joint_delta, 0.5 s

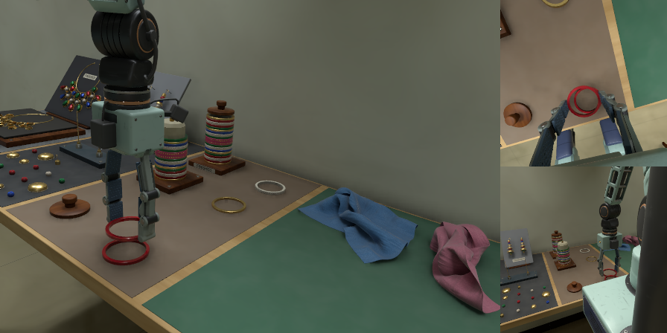R joints 28 28 19 135 -28 21 18, 361 -68 52, 0 -1 -100, -4 -100 1, 70. Torso joints 375. Base. Camera 14 -524 355, 78 53 -34, 59 -80 9

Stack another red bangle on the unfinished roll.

R484477601359573680513496 B500500500
